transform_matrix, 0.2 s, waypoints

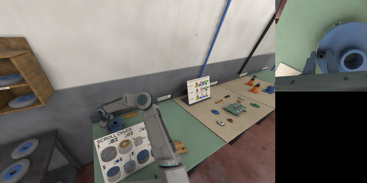R 524 352 91, 0 0 -100, 85 -52 0, 21. Base. Camera 13 144 774, 85 -6 -53, -7 -100 0
matrix: 0.520 0.854 0.005 0.524 0.854 -0.520 0.000 0.352 0.003 0.004 -1.000 0.091; gripper: 0.021
base: 0.000 0.000 0.000

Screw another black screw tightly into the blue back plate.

matrix: 0.523 0.852 0.005 0.524 0.852 -0.523 0.000 0.352 0.002 0.004 -1.000 0.090; gripper: 0.000
